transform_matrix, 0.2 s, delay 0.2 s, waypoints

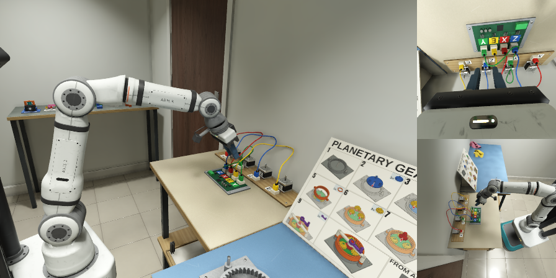R 575 -253 141, 49 -15 -86, 29 96 1, 28. Camera -80 -744 495, 68 64 -35, 70 -72 4
matrix: -0.819 0.293 0.494 0.575 0.255 0.956 -0.146 -0.253 -0.515 0.006 -0.857 0.141; gripper: 0.028

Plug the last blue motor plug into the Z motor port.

matrix: -0.840 0.293 0.456 0.559 0.260 0.956 -0.135 -0.233 -0.475 0.005 -0.880 0.170
